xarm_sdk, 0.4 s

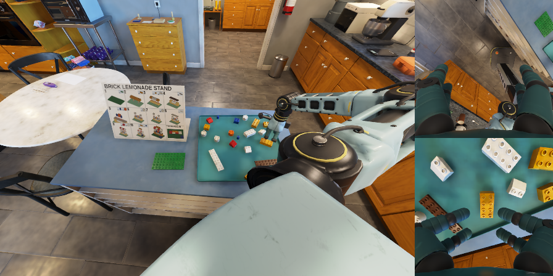R 230 -590 77, 0 0 -100, 37 -93 0, 38, tips 19 -27 111, 19 27 111, -19 27 111, -19 -27 111. L 355 352 565, 0 0 -100, 0 -100 0, 112, tips 19 66 131, 19 -66 131, -19 -66 131, -19 66 131. Base. Head -41 52. Camera 108 -50 645, 46 -40 -79, -66 -75 0
right.set_servo_cartesian([229.6, -589.8, 76.5, -179.8, 0.1, 21.7])
right.set_gripper_position(286)
right.move_thumb(18.6, -26.8, 111.3)
right.move_index(18.6, 27.0, 111.3)
right.move_middle(-18.6, 27.0, 111.3)
right.move_ring(-18.6, -27.0, 111.3)
left.set_servo_cartesian([354.8, 352.5, 564.8, 180.0, 0.1, 0.0])
left.set_gripper_position(850)
left.move_thumb(18.6, 66.1, 131.1)
left.move_index(18.6, -66.1, 131.0)
left.move_middle(-18.6, -66.1, 131.0)
left.move_ring(-18.6, 66.1, 131.1)
base.move(0.0, 0.0, 0.0)
head.move(-41.4, 52.4)

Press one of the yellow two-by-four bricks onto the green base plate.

right.set_servo_cartesian([230.0, -588.5, 68.7, -180.0, 0.0, 21.8])
right.set_gripper_position(287)
right.move_thumb(18.6, -27.0, 110.7)
right.move_index(18.6, 27.4, 111.0)
right.move_middle(-18.6, 27.4, 111.0)
right.move_ring(-18.6, -27.4, 111.0)
left.set_servo_cartesian([354.7, 352.5, 564.9, 180.0, 0.1, 0.0])
base.move(-0.1, 0.0, 0.0)
head.move(-41.2, 52.4)
